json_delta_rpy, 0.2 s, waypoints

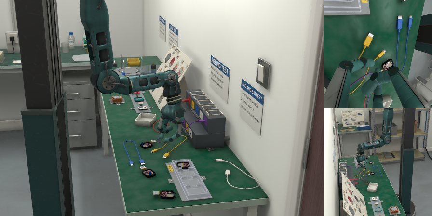R 314 95 58, -35 -2 -94, -85 42 31, 22, tips 0 -19 147, -18 -11 98, -15 9 152. Base. Camera 294 -1477 775, 1 94 -35, 100 -1 1

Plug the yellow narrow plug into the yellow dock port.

{"arm": {"position": {"x": 2.9, "y": -0.3, "z": -3.1}, "rotation": {"roll": -1.1, "pitch": -0.4, "yaw": 3.0}, "thumb": {"thumb_x": 0.0, "thumb_y": 0.2, "thumb_z": -0.1}, "index": {"index_x": -0.2, "index_y": -0.2, "index_z": 0.7}, "middle": {"middle_x": -0.1, "middle_y": 0.3, "middle_z": 0.0}}}
